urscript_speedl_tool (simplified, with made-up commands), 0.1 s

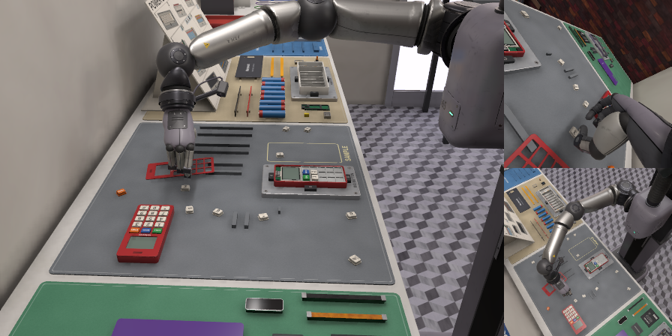R -118 437 736, 0 100 1, 8 1 -100, 5, tips 14 26 91, 15 53 91, 5 36 62, -8 34 55. Base. Camera 473, 0 50 87, 100 1 0

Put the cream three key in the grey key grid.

speedl(in_tool([-0.009, -0.005, 0.052, 0.01, 0.00, 0.10]), a=5)
rq_move(237)
set_thumb([0.000, 0.000, 0.000])
set_index([0.000, 0.000, 0.000])
set_middle([0.000, 0.000, 0.000])
set_ring([0.000, 0.000, 0.000])
set_base([0.000, 0.000, 0.00])
